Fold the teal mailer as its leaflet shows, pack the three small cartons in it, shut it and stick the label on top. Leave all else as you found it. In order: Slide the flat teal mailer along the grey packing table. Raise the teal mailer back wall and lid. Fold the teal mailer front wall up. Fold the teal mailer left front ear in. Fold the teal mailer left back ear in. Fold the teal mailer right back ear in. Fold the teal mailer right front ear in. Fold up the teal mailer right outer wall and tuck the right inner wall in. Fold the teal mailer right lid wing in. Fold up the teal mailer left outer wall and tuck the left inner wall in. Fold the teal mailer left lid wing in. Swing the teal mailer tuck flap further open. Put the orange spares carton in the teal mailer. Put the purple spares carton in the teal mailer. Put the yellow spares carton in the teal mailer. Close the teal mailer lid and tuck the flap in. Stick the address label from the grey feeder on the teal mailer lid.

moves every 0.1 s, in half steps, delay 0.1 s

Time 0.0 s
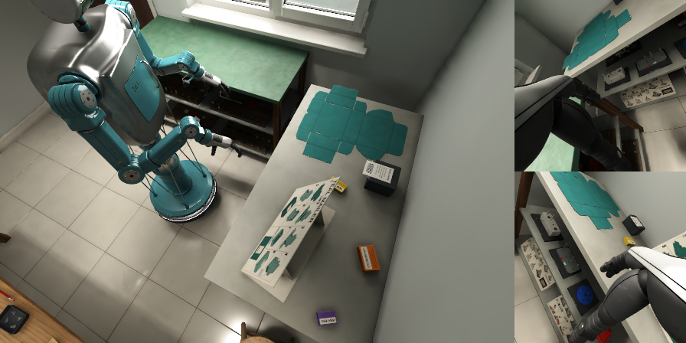C559 R449728410500600500600500500096t515488623i521606624m504606625e364702376 L429727501500600500400500500096t515512623i521394624m504394625e344702533

hold
R523482514 L519486513
R559454536500498502500e581482521 L547466535500498502500
R584434550501498504500e619462518 L568452550499498504500
R589430554e629446512 L573448554501498504500
R587430553499498504500e626430508 L569446553
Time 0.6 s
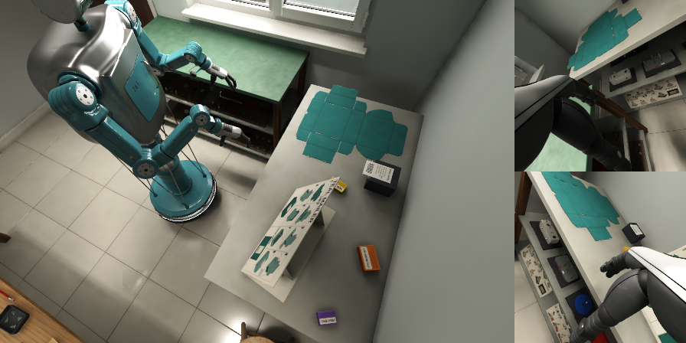C559 R462718418498600500600502500096t515488623i521606624m504606625e379698379 L440720508498600500400498499096t515512623i521394624m504394625e354702535

R586430551499498504500e616418513 L569446553499498504500
R588428551e606412523 L571448555499498504500
R587428553501498502500e588414543 L569448553
R564446539 L550460540501500502500
R529474518 L524480519
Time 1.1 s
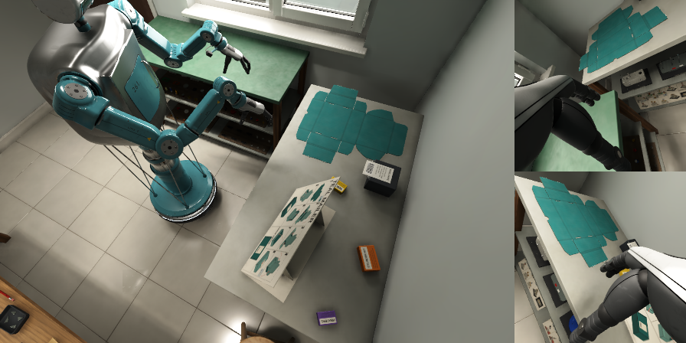C559 R484699432494600499600506502096t515488623i521606624m504606625e408676386 L458705522495600500400495498096t515512623i521394624m504394625e376695540

hold
R499500498 L499500498
hold
hold
R500502500 L500502500
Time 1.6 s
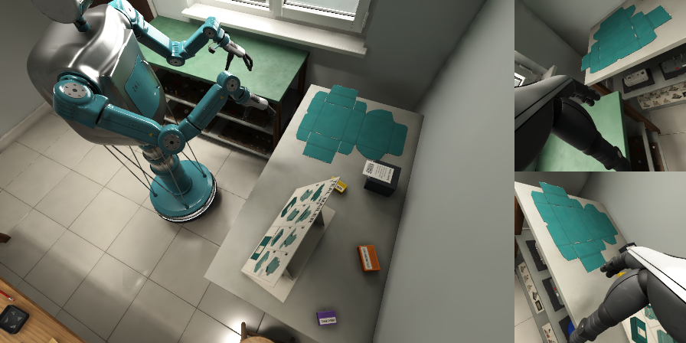C559 R486698433495600500600505502096t515488623i521606624m504606625e411673389 L460704523494600500400494498096t515512623i521394624m504394625e380693541

R500510498e499514506 L500510500e500510502
R500524500e498534510 L500526500e501524504
R502540500e499550512 L500540500e500538506
R502550500e499558512 L500550500e499544506
R500556500e497560512 L500554500e497546505
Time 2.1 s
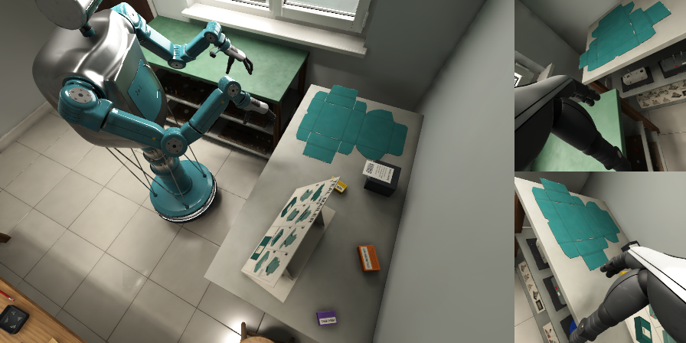C559 R486704433495600500600505502096t515488623i521606624m504606625e411679390 L460711523494600500400494498096t515512623i521394624m504394625e380698542

R500550500500500502500e500556508 L500548500e499544504
R500542500e502550507 L500542500e503542505
R500538500e503550505 L500540500e505542505
R500540500e503554505 L500542500e505542505
R500542500e502554507 L500542500e505544505
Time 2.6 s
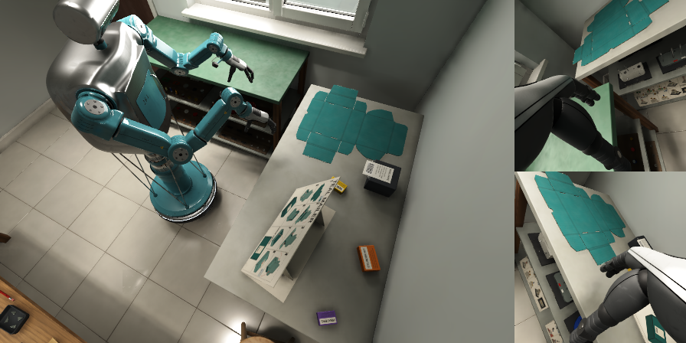C559 R486717433494600500600506502096t515488623i521606624m504606625e411694392 L460724523494600500400494498096t515512623i521394624m504394625e379710543

R500542502e502554507 L500542500e505544505
R500540500e502554507 L500540500e505544505
R500536500e502554509 L500534500e509542506
R500524500500500498500e506548510 L500524500e513536507
R500508500e502528509 L500510500e509518506
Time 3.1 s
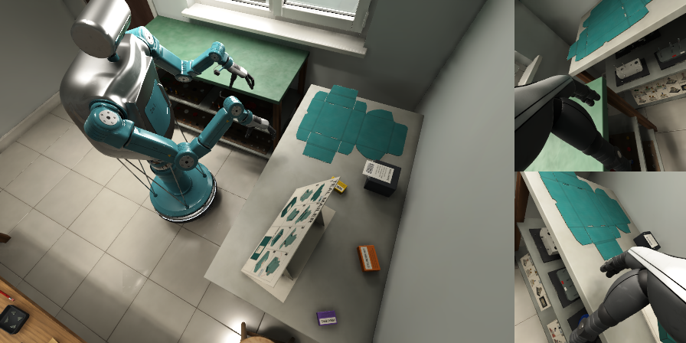C559 R486728433494600500600506502096t515488623i521606624m504606625e411709394 L460734523494600500400494498096t515512623i521394624m504394625e381722545

Re500508506 Le503504505
hold
hold
hold
hold
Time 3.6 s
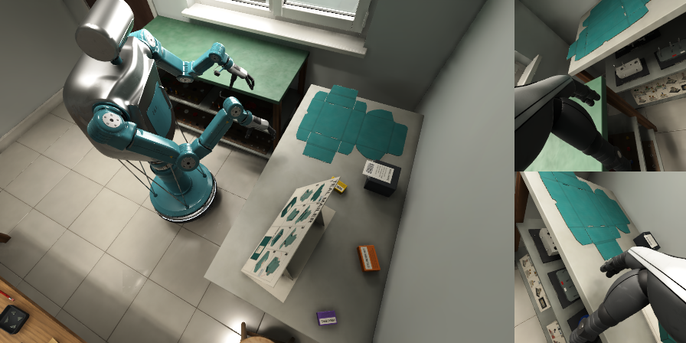C559 R486728433495600500600505502096t515488623i521606624m504606625e412712396 L460734523495600500400495498096t515512623i521394624m504394625e382724546

B504502497
B511506492
B520511486
B529516480
B536520474
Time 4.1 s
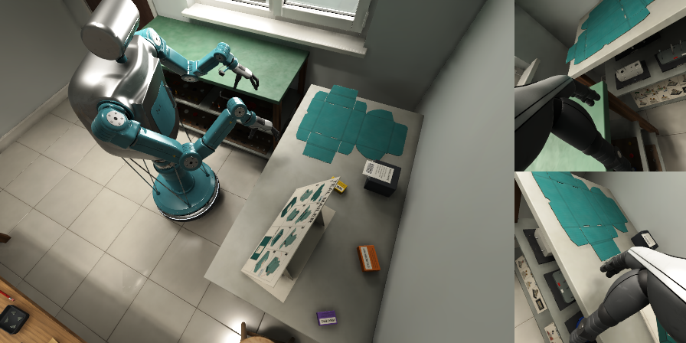C559 R492728431495600500600505499096t515488623i521606624m504606625e415712396 L468734523495600500400495502096t515512623i521394624m504394625e388724547

B543523469
B548526466
B553528463
B556530460
B558531458
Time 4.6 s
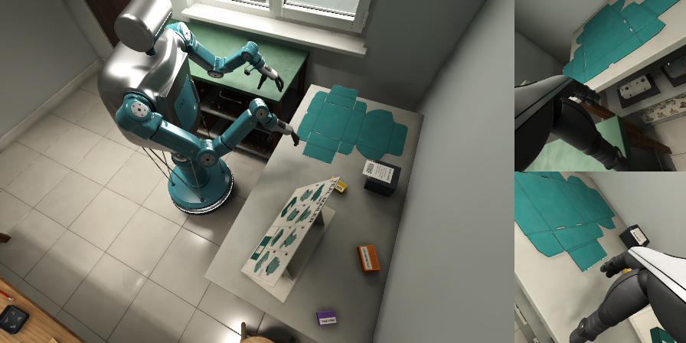C559 R514728425495600501599505486096t515488623i521606624m504606625e433713400 L502734519495600501401495514096t515512623i521394624m504394625e425724553

B559531458
B558530459
B556529460
B552528462
B548526466
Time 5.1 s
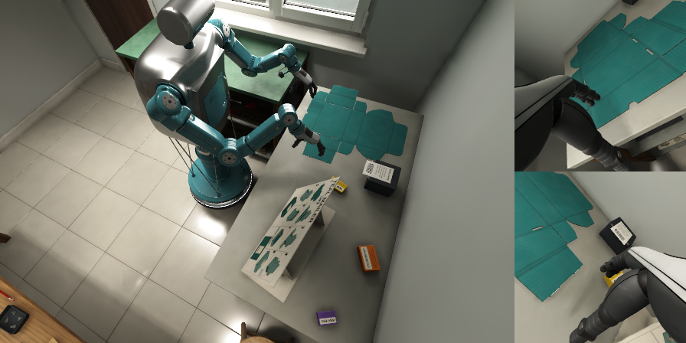C559 R541728413495600502595505470096t515488623i521606624m504606625e456712401 L544735507495600502405494530096t515512623i521394624m504394625e473724553

B542522470
B536519474
B528515479
B520511486
B512507492
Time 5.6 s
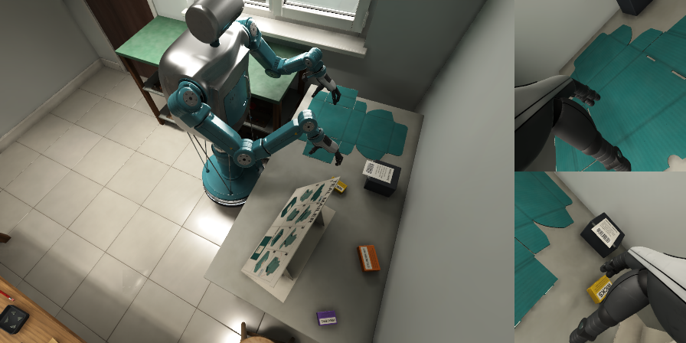C559 R556728403495600502592505461096t515488623i521606624m504606625e472712399 L569735496495600502408494540096t515512623i521394624m504394625e506724549

hold
hold
hold
hold
hold
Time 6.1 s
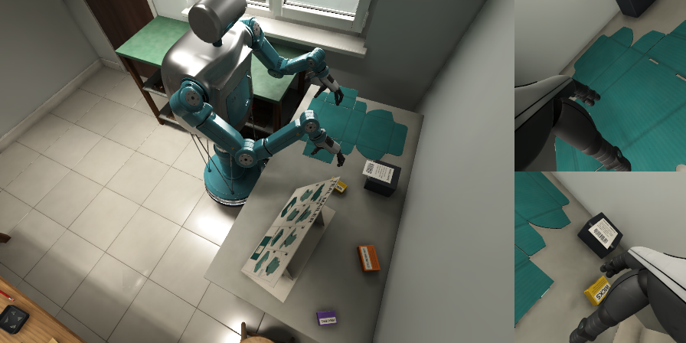C559 R557728402495600502592505460096t515488623i521606624m504606625e474712399 L571734495495600502409495540096t515512623i521394624m504394625e510724548

hold
hold
R514518543e510492502 L538508528
R528536584e520484511 L578514559
R534546600501500502500e528480521 L597516574500500502500
R533550597e530476526 L595518574
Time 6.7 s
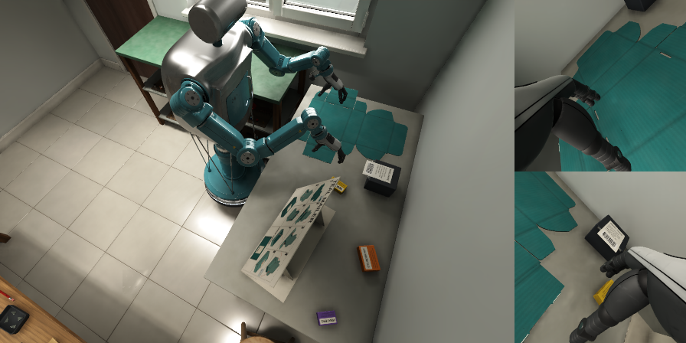C559 R560732410495600502591505460096t515488623i521606624m504606625e476711400 L579736501495600503409494540096t515512623i521394624m504394625e512722551

R533562587503500503500e533472525 L591518571502500500500
R530564576503500503500e532468527 L589520570502500500500
R520542544e520480520 L588532568501500502500
R507514514502500500500e506494508 L579540562
Re502500500 L548528537
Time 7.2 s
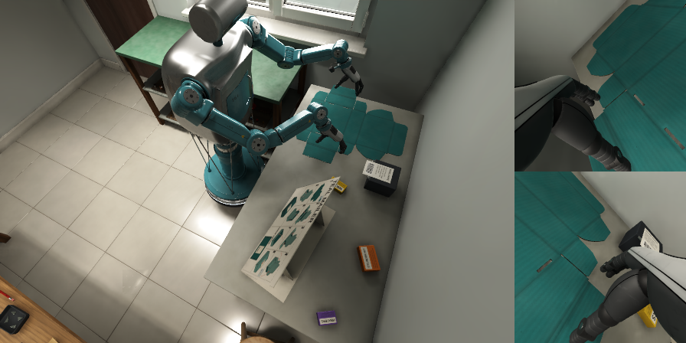C559 R568746431492600503591508460096t515488623i521606624m504606625e484704407 L604742520492600503409491541096t515512623i521394624m504394625e522713554

L517510513
hold
hold
hold
hold
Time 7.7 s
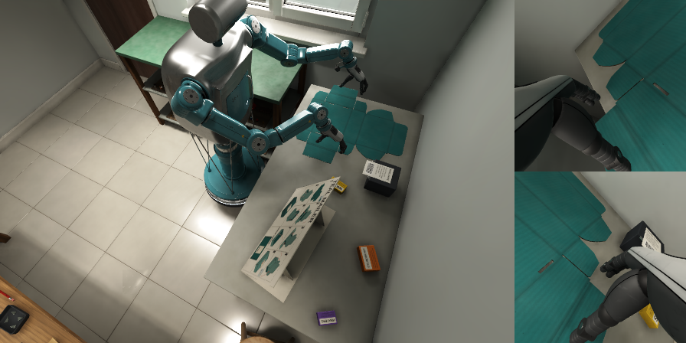C559 R568746431492600504591509460096t515488623i521606624m504606625e484704407 L610746525492600503409491541096t515512623i521394624m504394625e525711553

R495520497500502500500e496504491 L495522495
R487540493e492506482 L492540490
R489538495e492506483 L494538492
R494524499e496502491 L497524497
R498512501e501500496 L498512501
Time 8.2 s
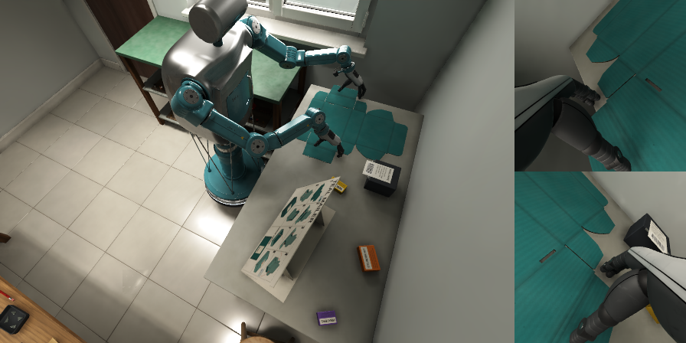C559 R566752430492600504591509459096t515488623i521606624m504606625e483705404 L609752524492600504409491541096t515512623i521394624m504394625e523713552

hold
L500504500
hold
R496504501 L498504501
R483504504e495502488 L484502504
R467502506e490504475 L469500507
